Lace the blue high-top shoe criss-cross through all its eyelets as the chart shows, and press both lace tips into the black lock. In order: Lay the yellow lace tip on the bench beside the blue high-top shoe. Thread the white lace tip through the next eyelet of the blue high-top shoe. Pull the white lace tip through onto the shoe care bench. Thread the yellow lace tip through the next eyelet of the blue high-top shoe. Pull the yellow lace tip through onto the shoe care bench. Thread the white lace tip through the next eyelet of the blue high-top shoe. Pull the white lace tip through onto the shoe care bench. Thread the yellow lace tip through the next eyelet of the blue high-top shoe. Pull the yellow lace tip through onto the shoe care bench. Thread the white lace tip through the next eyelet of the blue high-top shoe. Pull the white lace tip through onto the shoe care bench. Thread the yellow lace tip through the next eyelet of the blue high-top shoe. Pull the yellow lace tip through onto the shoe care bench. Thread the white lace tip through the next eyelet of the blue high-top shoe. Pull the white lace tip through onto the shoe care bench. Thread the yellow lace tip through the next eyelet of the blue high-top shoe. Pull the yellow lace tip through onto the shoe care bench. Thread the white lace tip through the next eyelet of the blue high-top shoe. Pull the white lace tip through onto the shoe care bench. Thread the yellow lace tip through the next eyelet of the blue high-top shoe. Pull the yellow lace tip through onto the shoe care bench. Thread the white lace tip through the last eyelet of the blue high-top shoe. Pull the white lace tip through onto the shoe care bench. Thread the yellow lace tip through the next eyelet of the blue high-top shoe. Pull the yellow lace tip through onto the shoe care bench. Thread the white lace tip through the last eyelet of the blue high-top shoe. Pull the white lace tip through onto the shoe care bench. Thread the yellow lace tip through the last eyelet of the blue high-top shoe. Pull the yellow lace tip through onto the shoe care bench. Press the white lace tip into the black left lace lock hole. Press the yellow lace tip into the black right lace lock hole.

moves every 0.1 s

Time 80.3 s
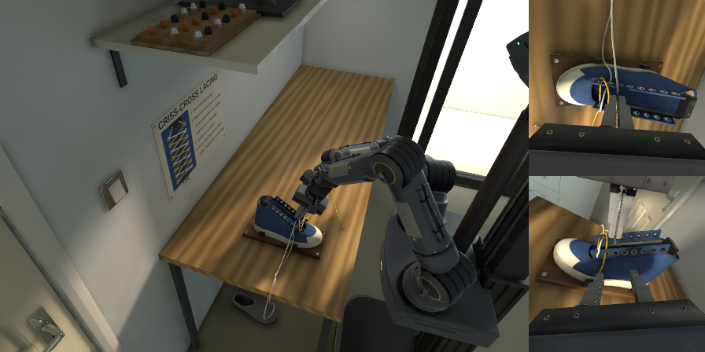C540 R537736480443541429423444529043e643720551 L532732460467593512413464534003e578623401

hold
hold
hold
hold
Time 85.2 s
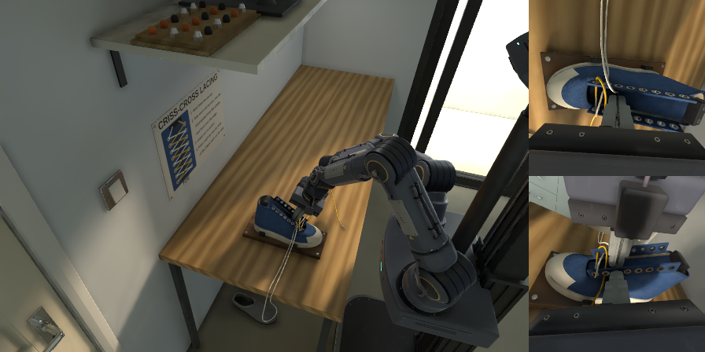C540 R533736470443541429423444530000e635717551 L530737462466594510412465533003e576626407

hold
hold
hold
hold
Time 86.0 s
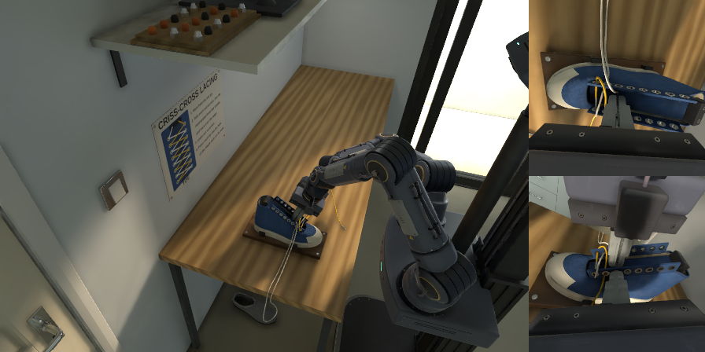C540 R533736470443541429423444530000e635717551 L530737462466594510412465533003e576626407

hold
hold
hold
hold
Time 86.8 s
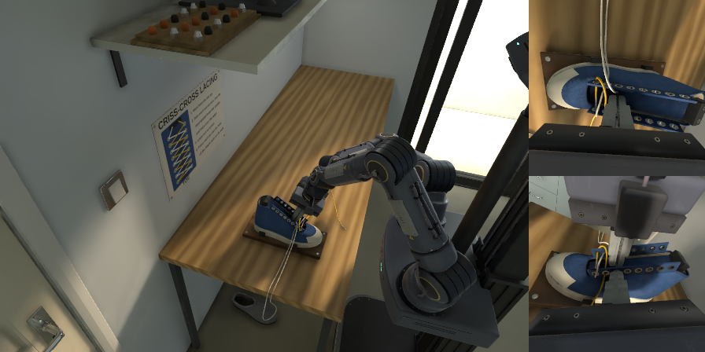C540 R534736470443542429422445530000e635717551 L530737462466594510413465533003e576626407

R505499509500500500540 L503496502
R507498513500500500540 L503496501
R509497516500500500533
R509496517
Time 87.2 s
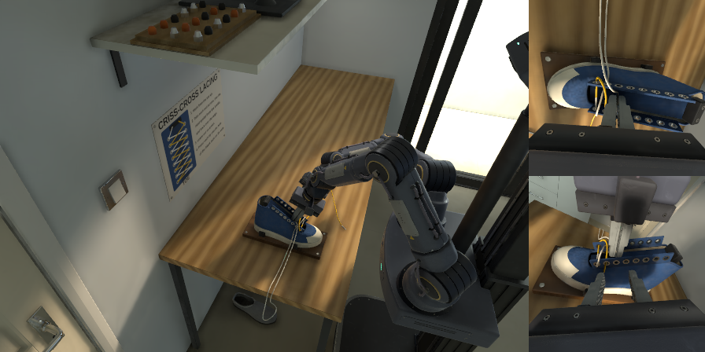C540 R536735476443542429423445530043e640717551 L530736462466593512413465533003e576626406

R507497513
R505498508
R503499503
hold
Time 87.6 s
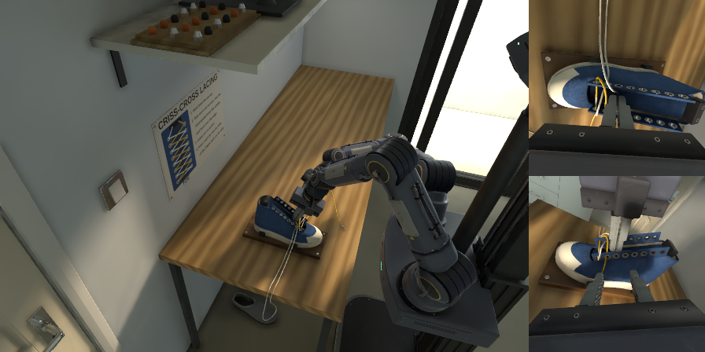C540 R538735479443542429422445530043e643718551 L530736462467594512413465533003e576626406

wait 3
L501498500
L501498498
L500498496
L500499495
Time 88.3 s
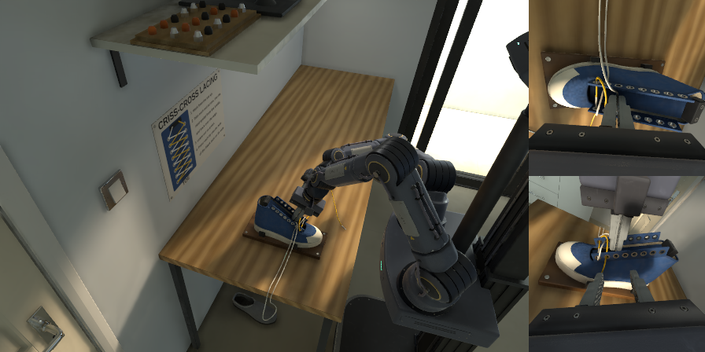C540 R538735479443541429422445530043e643718551 L530736462467593513413464534003e576625405

L500498495
L502496497
L505491497
L507487496
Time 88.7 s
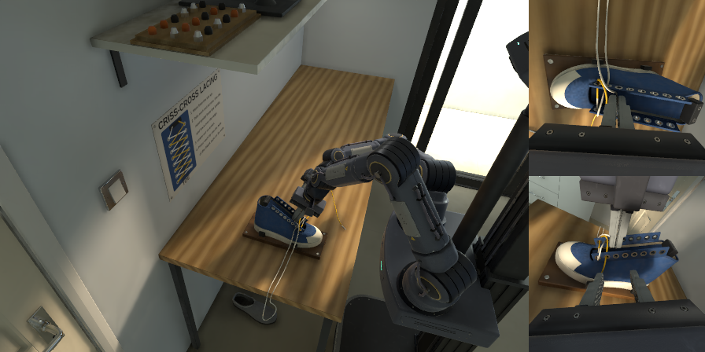C540 R538735479443541429422445530043e643718551 L531734461467593513413464534003e577624404

L506485493499502500500
L502484490498505500500
L495483486497509499500
L489483483496512499500
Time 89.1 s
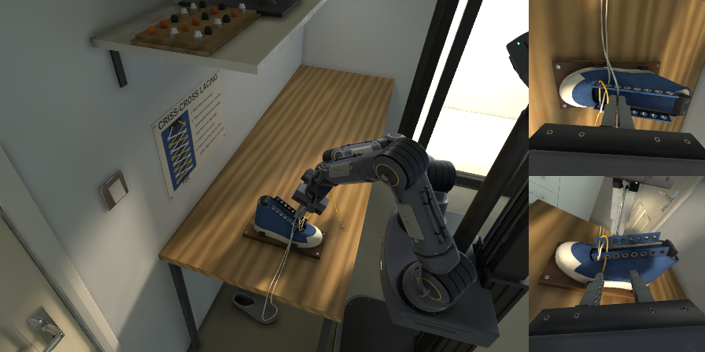C540 R538735479443541429422445530043e643718551 L532728457468594512415466540003e578621397

L481485480494515499500
L477486479493517499500
L475485477493518498500
L476486477494517498500e485506475
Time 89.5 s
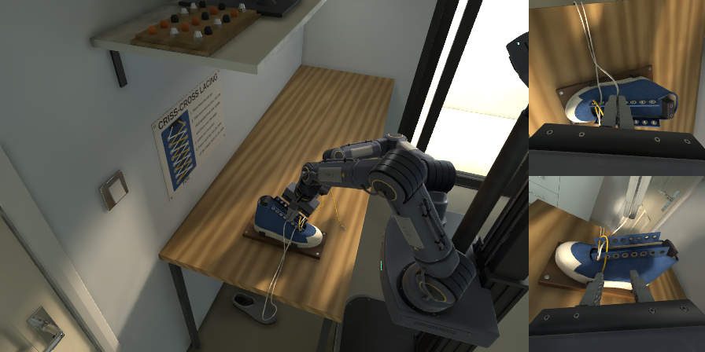C540 R538735479443541429422445530043e643718551 L523722449472596511426472561003e572622387

L475486478494517499500
L476487479494517499500
L475488479494519498500
L474490480495519498500
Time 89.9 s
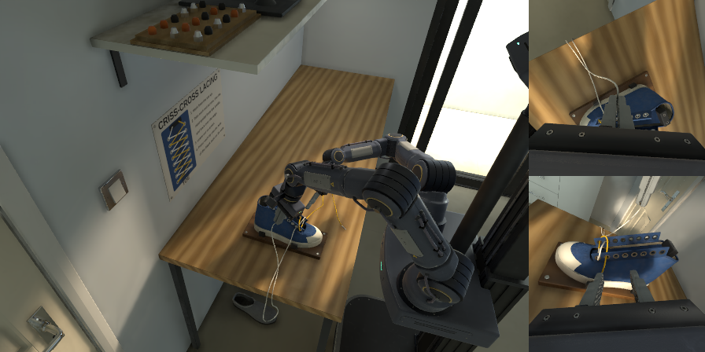C540 R538735479443541429422445530043e643718551 L512717441477597509444479580003e567624379

L473493482495519499500
L474494484496518499500
L474495484496519498500
L474495485496518498500
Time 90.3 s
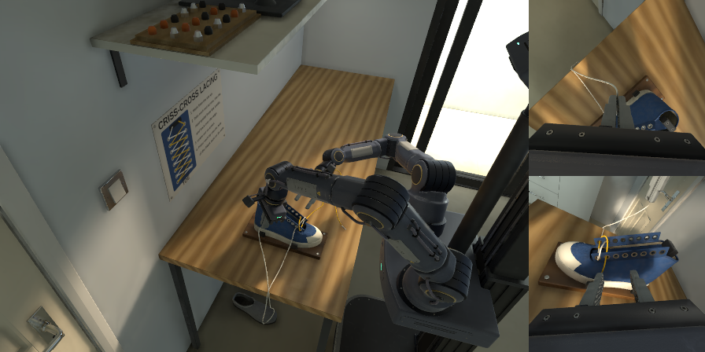C540 R538735479443542429422445530043e643718551 L501714434482598508466486593003e562629375

L472495484496519499500
L473495484496519499500
L473495483496519498500
L473495484496519498500
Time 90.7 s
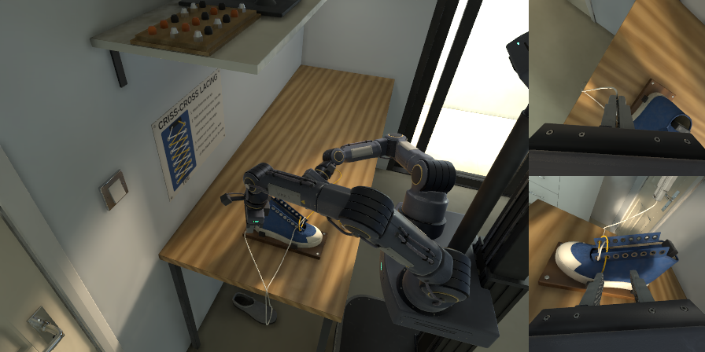C540 R538735479443542429422445530043e643718551 L489712428487599507492492599003e555635374

L474495485496518498500
L475495485496518499500
L473497484496518499500
L472499486496517500500
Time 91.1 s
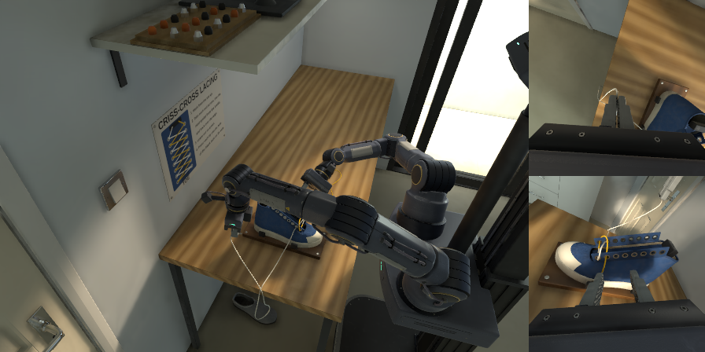C540 R538735479443542429422445530043e643718551 L478711422491599505518497598003e549643376

L470505492497515503500
L469512499499512507500
L467521506501507511500
L465528512503504514500
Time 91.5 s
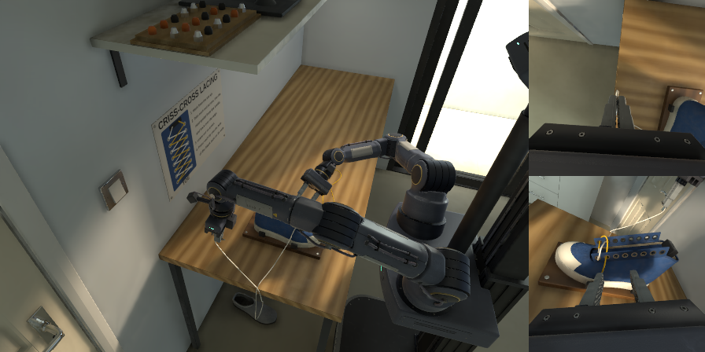C540 R538735479443542429422445530043e643718551 L465715421484599504534501594003e543653380

L468535519505502514500
L475537523505500513500
L486538528504499509500e491524511
L496538531503500505500e493524515
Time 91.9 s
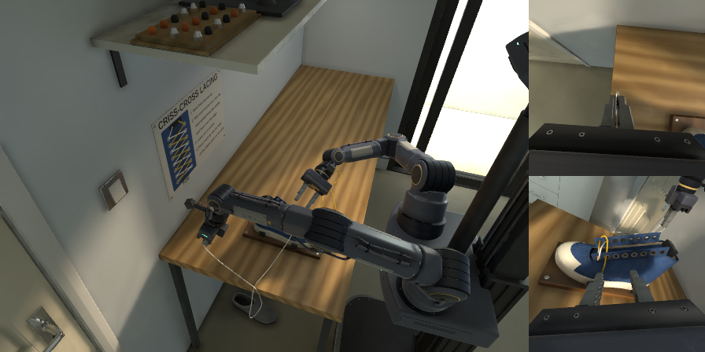C540 R538735479443542429422445530043e643718551 L455730430468594510536502593003e540661384

L506539531503499501500e495522517
L514538528502497498500e497519518
L522538522502494495500
L525536514501491494500
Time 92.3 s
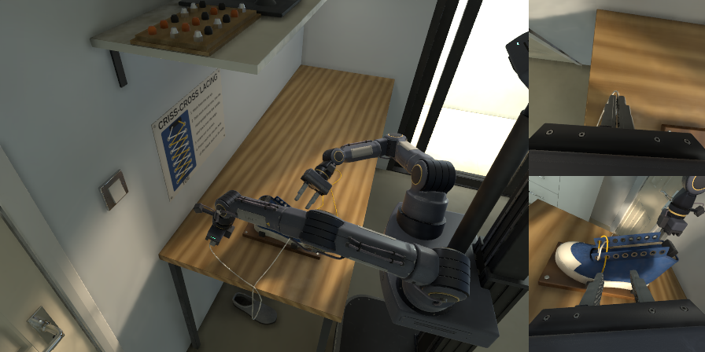C540 R538735479443542429422445530043e643718551 L459747442470595512532499595003e538669391

L529533506501490494500
L530527500501490495500
L532521495500493496500
L532515493500496497500
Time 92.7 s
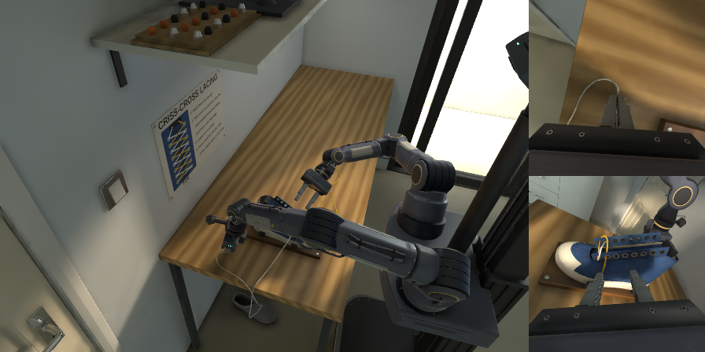C540 R538735479443542429422445530043e643718551 L471759443475597509519496598003e539667391

L531510492500498498500
L526506491
L518502494
L512501496500500499527
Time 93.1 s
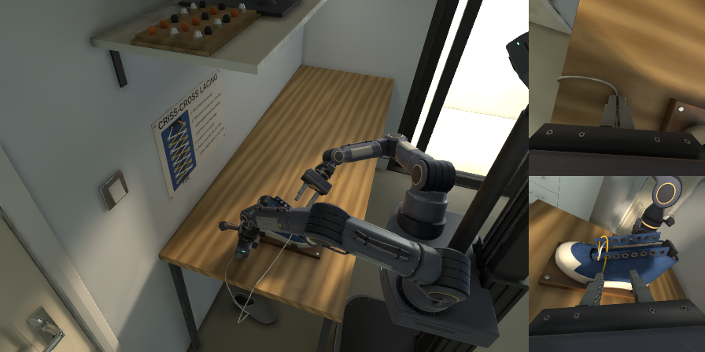C540 R538735479443541429422445530043e643718551 L480762440477597508517496598003e540661389

hold
hold
hold
hold
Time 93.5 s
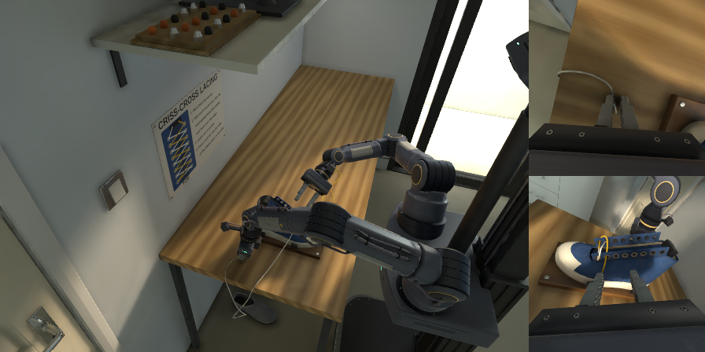C540 R538735479443542429422445530043e643718551 L482762440477597508517496598018e541660389

hold
L501499499
L501497499
L501493499
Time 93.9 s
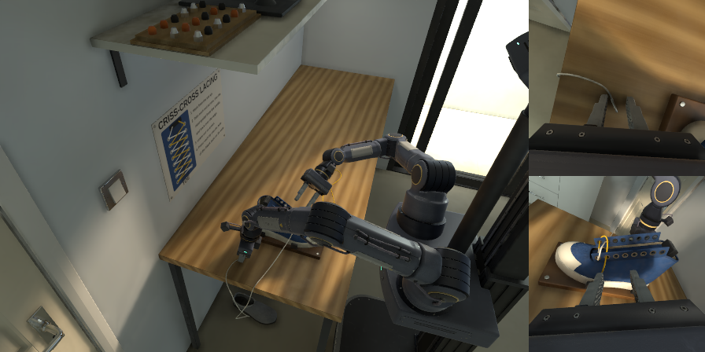C540 R538735479443542429422445530043e643718551 L482762440477597508517496598030e541660389

L501487499
L500482500
L499480500499500498500
L497480500498500495500
